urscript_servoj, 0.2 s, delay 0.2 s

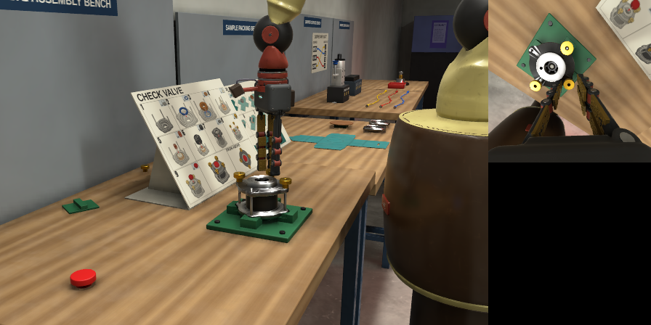R joints 6 6 42 110 0 22 149, 446 -45 115, 0 0 -100, 41 -91 0, 34. Torso joints 337. Base. Camera 424 967 390, 8 -96 -26, -100 -8 0
servoj([0.1116, 0.1038, 0.7283, 1.9181, 0.0050, 0.3844, 2.6028])
rq_move(189)
set_torso([0.337])
set_base([0.000, 0.000, 0.0000])

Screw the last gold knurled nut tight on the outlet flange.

servoj([0.1147, 0.0718, 0.7064, 1.9326, 0.0039, 0.4238, 2.5919])
